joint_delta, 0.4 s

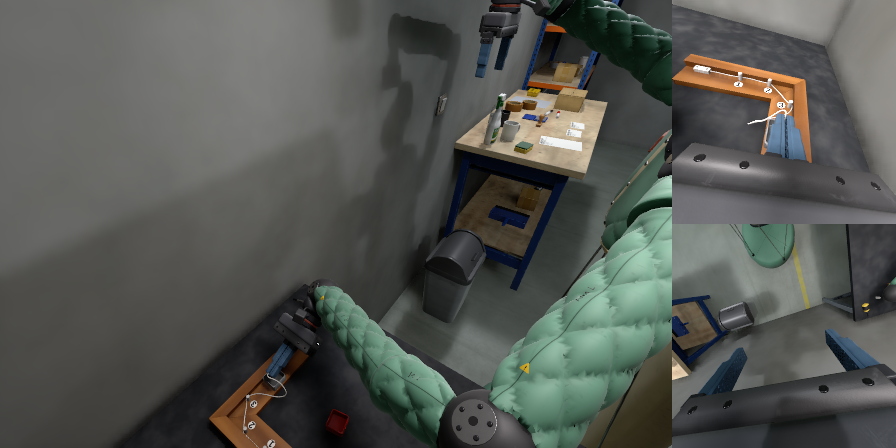R joints 110 28 -80 119 115 -98 94, 543 38 617, 0 0 -100, 0 100 0, 110. L joints 22 66 -49 95 10 -102 -57, 617 754 55, -4 88 -47, 100 5 1, 1. Torso joints 868. Camera 218 977 789, 54 -60 -58, -74 -67 0

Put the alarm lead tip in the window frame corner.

R500500500500500500499500 L499490497485495507502499
